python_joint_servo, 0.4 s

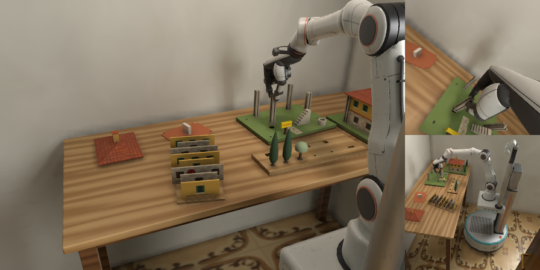R joints 15 16 90 5 45 -39, 718 -109 158, 1 -1 -100, 100 5 1, 3, tips 22 49 176, 23 83 178, 10 64 89, -15 61 79, -31 59 73. Torso joints 374. Base. Camera -329 565 621, 84 -30 -46, -35 -94 -3
arm.servo_j([0.255, 0.277, 1.572, 0.082, 0.792, -0.681])
arm.gripper.move(0.003)
arm.move_thumb(0.022, 0.049, 0.176)
arm.move_index(0.023, 0.083, 0.178)
arm.move_middle(0.010, 0.064, 0.089)
arm.move_ring(-0.015, 0.061, 0.079)
arm.move_little(-0.031, 0.059, 0.073)
torso.move(0.374)
base.move(0.000, 0.000, 0.000)

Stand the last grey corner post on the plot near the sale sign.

arm.servo_j([0.251, 0.264, 1.617, 0.100, 0.731, -0.664])
arm.gripper.move(0.000)
arm.move_thumb(0.023, 0.056, 0.174)
arm.move_index(0.023, 0.076, 0.176)
arm.move_little(-0.030, 0.059, 0.073)
